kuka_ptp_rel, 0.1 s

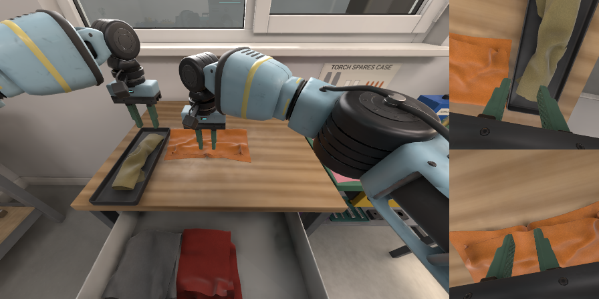R joints 135 -6 -91 50 97 -93 58, 613 53 836, 0 1 -100, 2 100 1, 28. L joints 143 29 -97 65 102 -97 35, 651 233 890, 0 1 -100, 2 100 1, 39. Torso joints 239. Base. Head 0 42. Camera 248 0 1145, 74 0 -67, 0 -100 0

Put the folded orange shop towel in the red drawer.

R: PTP_REL {A1 -0.05, A2 -0.15, A3 -0.03, A4 -0.23, A5 -0.04, A6 0.01, A7 -0.09}
L: PTP_REL {A1 0.00, A2 0.07, A3 0.02, A4 0.00, A5 0.00, A6 -0.01, A7 -0.07}
